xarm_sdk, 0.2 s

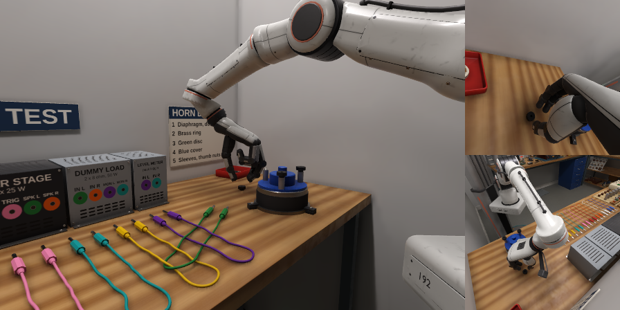R 424 -565 853, -1 1 -100, -100 -10 1, 31, tips 21 40 176, 34 93 178, 9 93 178, -14 57 94, -30 56 84. Base. Camera 422 260 1038, 4 -99 -14, -100 -4 0
arm.set_servo_cartesian([423.7, -565.3, 853.2, 179.7, 0.5, -84.3])
arm.set_gripper_position(195)
arm.move_thumb(20.7, 40.3, 176.3)
arm.move_index(33.6, 93.1, 177.8)
arm.move_middle(9.2, 92.7, 177.7)
arm.move_ring(-13.9, 56.8, 93.8)
arm.move_little(-30.3, 55.7, 84.1)
base.move(0.0, 0.0, 0.0)

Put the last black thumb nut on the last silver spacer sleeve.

arm.set_servo_cartesian([424.0, -569.6, 847.2, 179.7, 0.5, -84.3])
arm.set_gripper_position(193)
arm.move_thumb(20.4, 40.3, 176.5)
arm.move_index(33.6, 93.1, 177.7)
arm.move_middle(8.7, 92.5, 177.6)
arm.move_ring(-13.9, 57.0, 93.4)
arm.move_little(-30.4, 56.2, 83.6)
base.move(0.0, 0.1, 0.0)
